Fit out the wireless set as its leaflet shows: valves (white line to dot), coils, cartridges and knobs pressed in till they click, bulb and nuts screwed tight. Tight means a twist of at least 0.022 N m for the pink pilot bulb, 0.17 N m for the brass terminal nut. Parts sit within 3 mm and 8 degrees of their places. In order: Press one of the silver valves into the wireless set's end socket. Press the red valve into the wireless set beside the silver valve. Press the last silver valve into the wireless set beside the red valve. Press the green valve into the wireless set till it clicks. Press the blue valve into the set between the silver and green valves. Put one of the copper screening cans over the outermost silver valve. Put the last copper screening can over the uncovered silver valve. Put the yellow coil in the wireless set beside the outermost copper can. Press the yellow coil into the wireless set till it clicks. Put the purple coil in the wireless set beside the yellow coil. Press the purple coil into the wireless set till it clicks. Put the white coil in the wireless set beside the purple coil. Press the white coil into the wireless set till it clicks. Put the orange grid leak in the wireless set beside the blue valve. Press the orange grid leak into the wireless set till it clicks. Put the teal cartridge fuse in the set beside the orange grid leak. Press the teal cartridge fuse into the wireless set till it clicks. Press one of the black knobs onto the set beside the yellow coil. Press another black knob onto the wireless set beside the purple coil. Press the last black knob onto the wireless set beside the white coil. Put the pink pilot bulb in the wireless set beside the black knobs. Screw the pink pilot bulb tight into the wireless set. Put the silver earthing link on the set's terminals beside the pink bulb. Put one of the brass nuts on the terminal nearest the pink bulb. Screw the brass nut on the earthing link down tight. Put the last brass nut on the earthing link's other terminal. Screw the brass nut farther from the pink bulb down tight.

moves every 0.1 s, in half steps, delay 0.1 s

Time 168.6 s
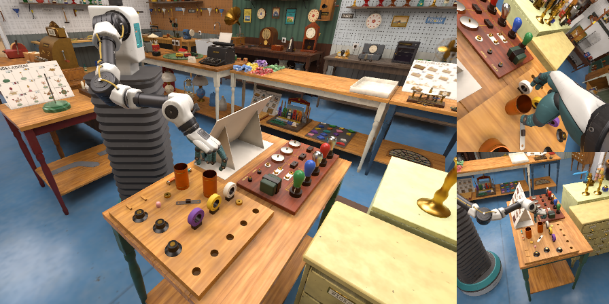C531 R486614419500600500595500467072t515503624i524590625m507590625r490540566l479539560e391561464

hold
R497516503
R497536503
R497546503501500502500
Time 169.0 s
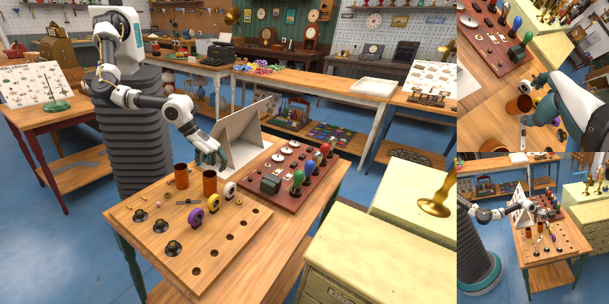C531 R486616419500600500594500467072t515503624i524591625m507590625r490540566l479539560e392561465

R498542501
R499534503
R497526503
R497512503
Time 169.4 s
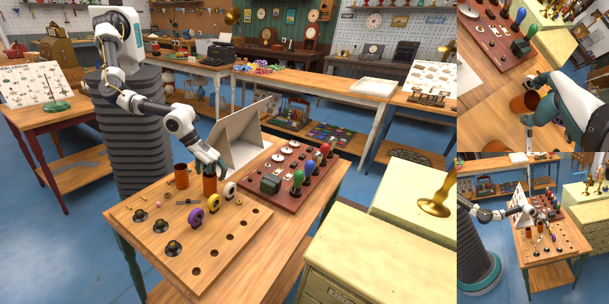C531 R486625419499600500595501467072t515503624i524591625m507590625r490540566l479539560e395565469

hold
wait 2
Rt500508500i500493500m500495500
hold
Rt500507500i500494500m500495500
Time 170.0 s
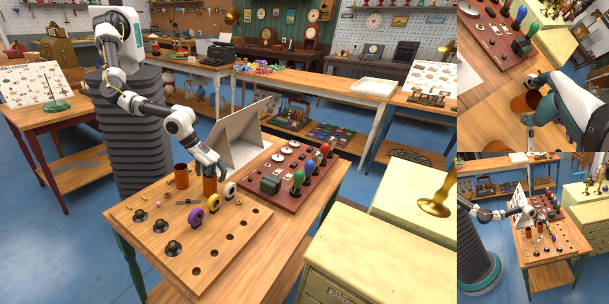C531 R486627419500600500595500467069t515505624i524589625m507589625r490540566l479539560e396566469

Rt500505500i500494500m500495500
Rt500504500i500494500m500495500
Rt500504500i500495500m500495500
Rt500504500i500495500m500495500
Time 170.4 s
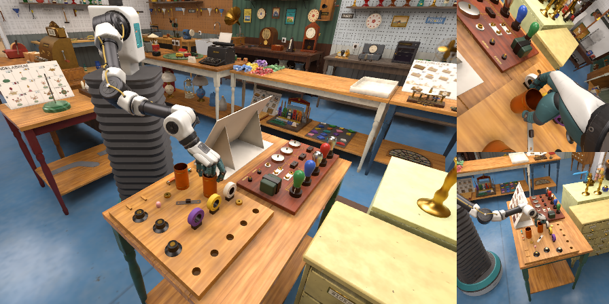C531 R486627419500600500595500467053t515513624i524580625m507582625r490540566l479539560e395566469

Rt500499500i500495500m500495500
Rt500501500i499500500m499500500
Rt500506500i499500500m500499500r500500499l500500499
Rt501512499i499498500m500498499r500500497l500500497
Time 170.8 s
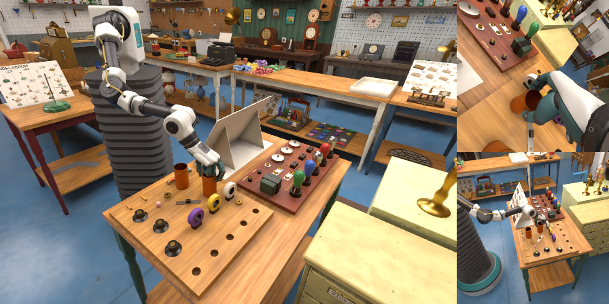C531 R486627419500600500595500467049t515513624i524576625m506578625r490540566l479539560e395566469

Ri500496500m500496499
Rt500510499i500494500m500494499r500500497l501500497
Rr500500497
R499480503l501501498
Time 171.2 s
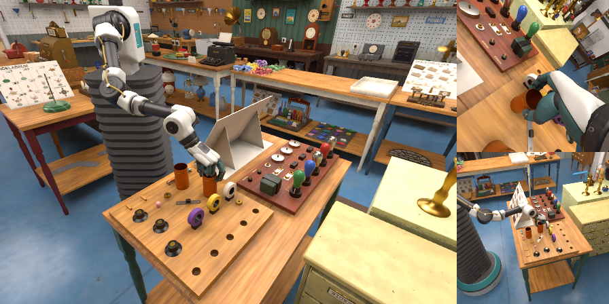C531 R485627419500600500595500467047t515516624i524577626m506579625r490540563l479539557e395566469

R499452503r500500497l500500498
R498420501
R496400501t501510499r500501497l500500498
R496390499
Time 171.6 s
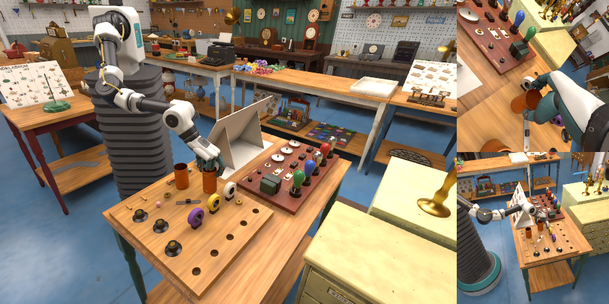C531 R486619419500600500594500467047t515515624i524577626m506578625r490540559l479540554e393563466

R496392495
R496400487i499495499r500501499l500501499
R495414478
R495438478
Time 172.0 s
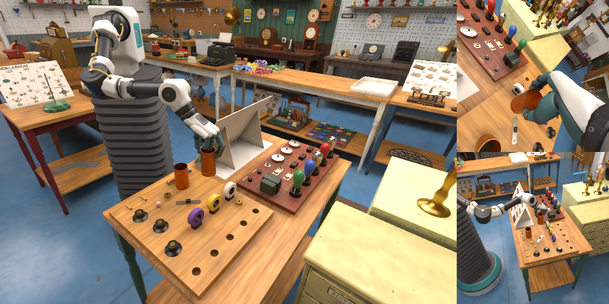C531 R485598417500600500594500467047t515515624i524577626m506578625r490541557l479540552e388551458

R496468489r500501499l500501499
hold
hold
hold
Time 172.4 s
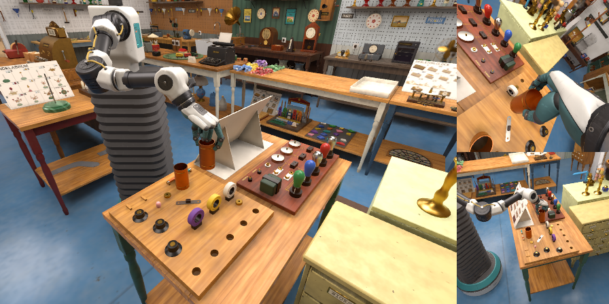C531 R485591414500600500595500467047t515515624i524577625m506578625r490542556l478542551e388546455

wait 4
B502501501
B508502504
B517504509
R506498504500500500500 B526507514
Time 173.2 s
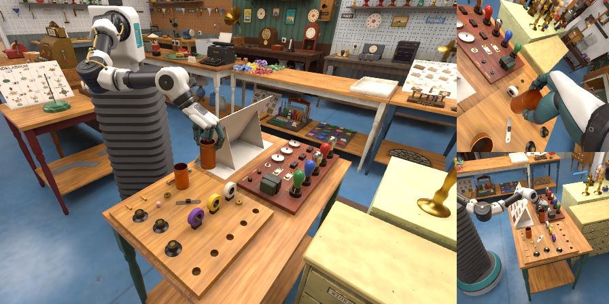C531 R486591415500600500595500468047t515515624i524577625m506578625r490542556l478542551e390546456

B534509518
B540510520
B543512522
B544512524
